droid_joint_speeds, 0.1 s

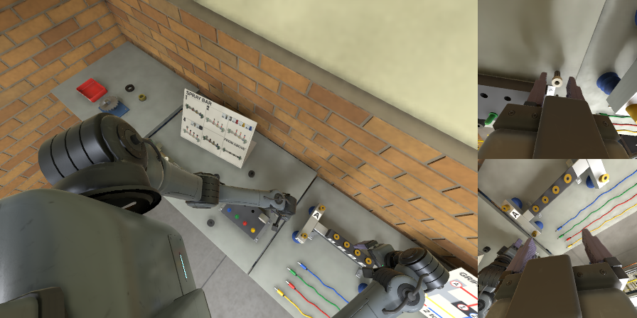R joints 24 -4 -9 76 -3 -101 12, 562 -151 311, 0 0 -100, 0 -100 0, 94. L joints 12 1 -24 50 -12 -61 63, 416 119 45, 0 0 -100, 48 -88 0, 42. Torso joints 786. Base. Camera 183 55 1046, 15 37 -91, 92 -38 0

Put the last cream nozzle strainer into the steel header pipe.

[0.00, 0.00, 0.00, 0.00, 0.00, 0.00, 0.00, 0.00, 0.00, 0.00, 0.00, 0.00, 0.00, 0.00, 0.00, 0.88, 0.000, 0.000, 0.000, 0.00]
